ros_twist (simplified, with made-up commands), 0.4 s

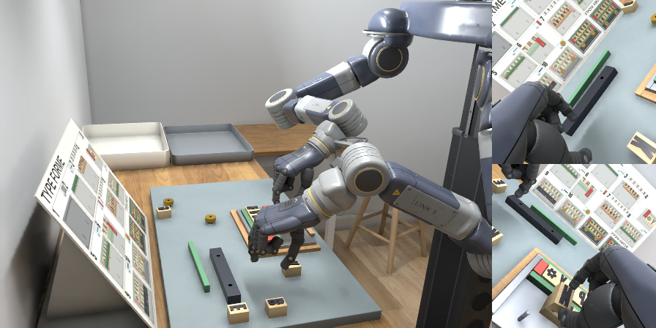R 427 19 94, 20 3 -98, 97 12 20, 16, tips 15 25 124, 16 67 126, 7 45 63, -10 43 56, -22 42 51. L 526 211 86, 12 -6 -99, -90 42 -14, 24, tips 15 -20 124, 15 -74 126, 7 -44 74, -10 -40 66, -22 -39 59. Base. Camera 756 858 518, -25 -90 -35, -97 26 3

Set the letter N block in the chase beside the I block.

right_twist: {linear: {x: 0.004, y: 0.050, z: -0.018}, angular: {x: 0.02, y: -0.12, z: -0.25}}
right_gripper: {position: 0.001}
right_thumb: {thumb_x: 0.000, thumb_y: 0.000, thumb_z: 0.000}
right_index: {index_x: 0.000, index_y: 0.000, index_z: 0.000}
right_middle: {middle_x: 0.000, middle_y: 0.000, middle_z: 0.000}
right_ring: {ring_x: 0.000, ring_y: 0.000, ring_z: 0.000}
right_little: {little_x: 0.000, little_y: 0.000, little_z: 0.000}
left_twist: {linear: {x: 0.000, y: 0.001, z: 0.000}, angular: {x: 0.00, y: 0.00, z: 0.00}}
left_gripper: {position: 0.024}
left_thumb: {thumb_x: 0.000, thumb_y: 0.000, thumb_z: 0.000}
left_index: {index_x: 0.000, index_y: 0.000, index_z: 0.000}
left_middle: {middle_x: 0.000, middle_y: 0.000, middle_z: 0.000}
left_ring: {ring_x: 0.000, ring_y: 0.000, ring_z: 0.000}
left_little: {little_x: 0.000, little_y: 0.000, little_z: 0.000}
cmd_vel: {linear: {x: 0.000, y: 0.000}, angular: {z: 0.000}}
